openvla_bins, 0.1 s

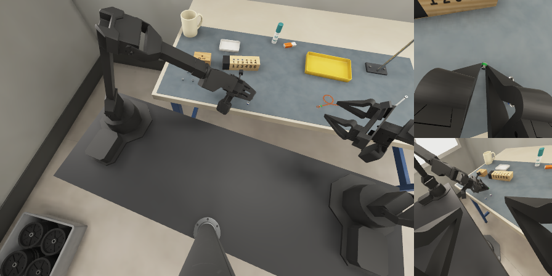R 358 -75 482, -63 -47 62, 75 -58 32, 66. L 149 -215 750, 37 -18 91, 81 54 -23, 8. Camera 630, 0 -40 -92

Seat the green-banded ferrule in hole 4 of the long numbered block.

128 128 128 128 128 128 255 128 126 124 128 128 128 0
